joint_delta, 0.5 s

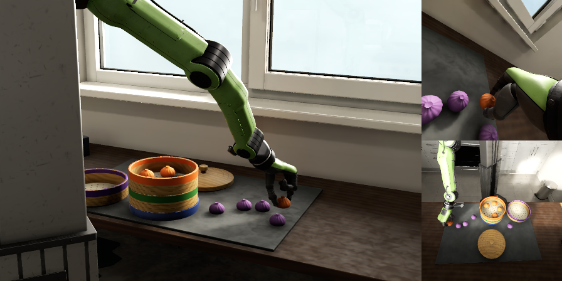R joints -38 51 52 -23 107, 67 -712 60, -8 -12 -99, 18 -98 10, 20, tips 15 22 124, 16 71 125, 6 44 69, -10 40 61. Torso joints 911. Camera -1253 105 668, 88 -39 -28, -41 -91 1

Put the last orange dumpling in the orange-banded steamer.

R358613864232455485t500506499i500495499m500500498r500501499
